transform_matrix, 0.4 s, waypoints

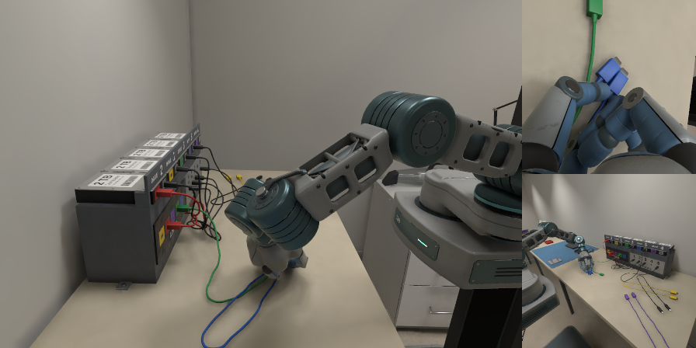R 460 53 17, -31 -56 -77, -88 48 0, 4, tips 0 -11 157, -23 0 95, 0 11 157, 16 0 125. Base. Camera 574 665 434, -9 -94 -33, -100 8 3
matrix: -0.371 -0.875 -0.309 0.460 -0.671 0.483 -0.562 0.053 0.641 -0.001 -0.767 0.017; gripper: 0.004; thumb: 0.000 -0.011 0.157; index: -0.023 0.000 0.095; middle: 0.000 0.011 0.157; ring: 0.016 0.000 0.125
base: 0.000 0.000 0.000

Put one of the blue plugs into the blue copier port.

matrix: -0.371 -0.876 -0.308 0.460 -0.673 0.482 -0.561 0.053 0.640 -0.001 -0.769 0.015; gripper: 0.000; thumb: 0.000 0.009 0.146; index: -0.024 0.000 0.098; middle: 0.000 -0.008 0.145; ring: 0.020 0.000 0.120
base: 0.000 0.000 0.001
